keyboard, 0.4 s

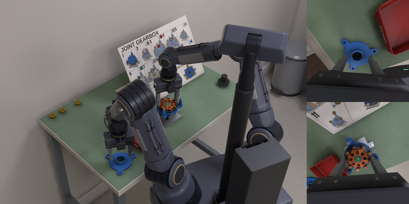R 58 1183 1363, -1 100 0, 93 0 36, 72. L -130 1241 1103, 0 100 0, 97 0 23, 63. Base. Camera 1282, 0 66 75, 100 0 0

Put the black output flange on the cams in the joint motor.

R> r2 w1 z5
